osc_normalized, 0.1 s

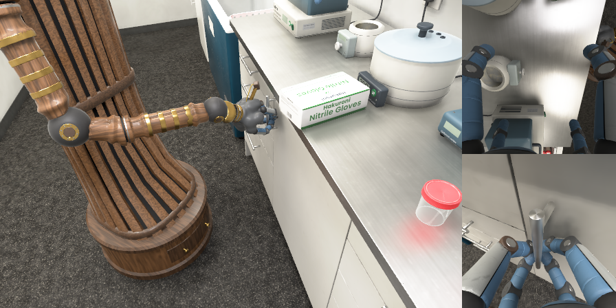R 536 289 735, 29 80 -53, 54 -59 -60, 0, tips 0 -9 175, 9 0 174, 0 10 175, -12 -2 175. L 652 470 1151, 0 0 -100, 0 -100 0, 195, tips 0 110 179, 110 0 179, 0 -110 179, -110 0 179. Camera 994 -586 1422, -46 60 -65, 83 55 -8

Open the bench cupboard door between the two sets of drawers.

[-0.001, -0.001, -0.006, 0.000, 0.000, 0.000, 1.00, 0.000, 0.032, -0.032, -0.044, 0.000, -0.038, -0.002, -0.048, -0.040, 0.046, 0.001, -0.045, -0.001, -0.001, -0.002, 0.000, 0.000, 0.000, -1.00, 0.000, 0.000, 0.000, 0.000, 0.000, 0.000, 0.000, 0.000, 0.000, 0.000, 0.000, 0.000]
